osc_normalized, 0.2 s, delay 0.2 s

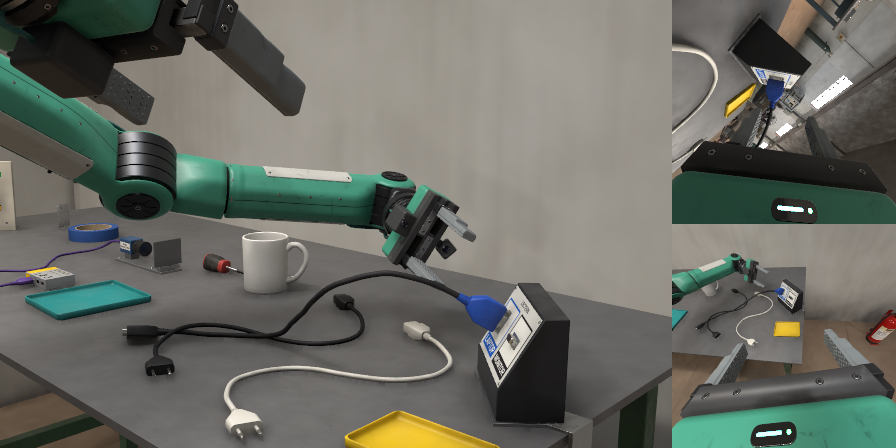R 524 -12 349, 40 76 -51, 90 -43 7, 110. L 690 502 138, 41 -89 -21, 50 3 87, 63. Camera 658 -467 358, -12 98 -18, 99 12 0

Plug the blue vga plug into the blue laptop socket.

done
